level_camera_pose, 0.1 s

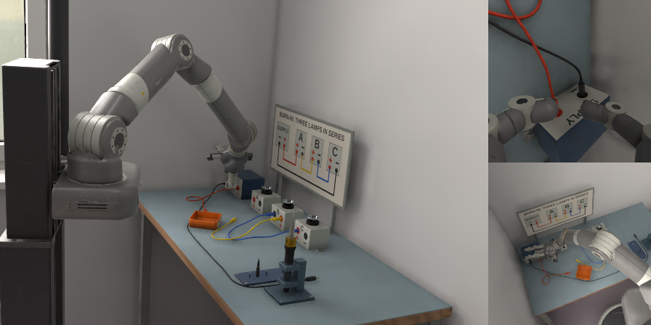R -21 594 2128, -16 73 67, -17 -69 71, 23, tips 0 -24 158, 30 124 157, 0 22 160, -30 123 159. Camera 1487, 2 24 97, 100 -7 0
R495648782484573567483431571023t500500500i500500500m500500500r500500500

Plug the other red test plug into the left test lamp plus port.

R493648777494575566495434575023r500502498
